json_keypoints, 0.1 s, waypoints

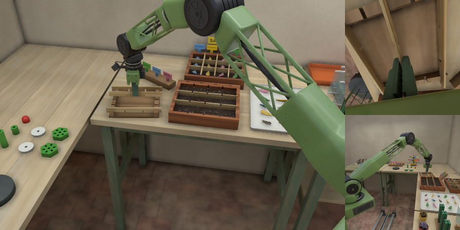R 1059 -2 45, 0 0 -100, 74 -68 0, 4. Base. Camera 73 670 831, 60 -53 -60, -66 -75 1
{"arm": {"points": [1059.1, -2.2, 164.9, 1050.0, 5.8, 44.9, 1067.9, -10.6, 44.9]}, "base": [0.0, 0.0, 0.000]}

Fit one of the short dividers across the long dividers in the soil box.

{"arm": {"points": [1047.1, -13.5, 202.7, 1040.3, -6.1, 82.7, 1053.3, -21.3, 82.7]}, "base": [0.4, 0.4, 0.000]}
